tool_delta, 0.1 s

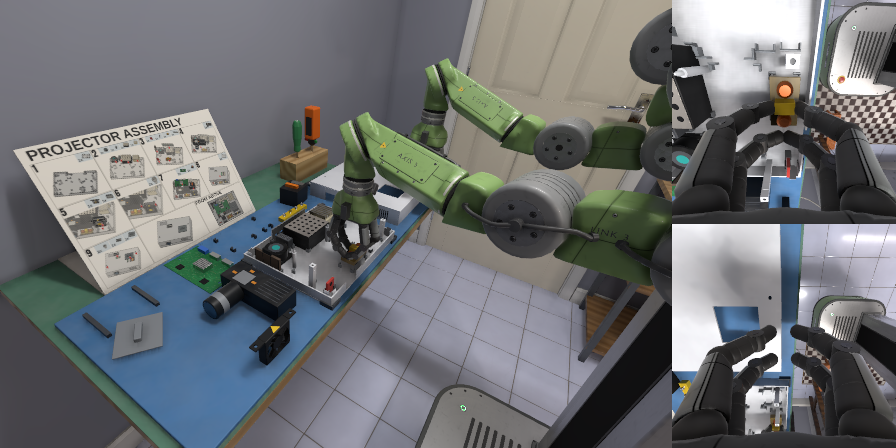R 262 377 879, -1 100 0, 86 1 -51, 14, tips 18 -15 146, 18 15 146, -18 16 146, -18 -15 146. L 61 446 602, 0 100 0, 84 0 -54, 17, tips 19 17 147, 18 -16 146, -18 -7 142, -18 6 143. Base. Camera 506, 3 53 85, 100 -6 0

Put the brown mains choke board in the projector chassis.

R500500500500500500501i500500500m500500501r500500500 L500499509500500500485t500490496i500516494m500505498r500495498 B500500500
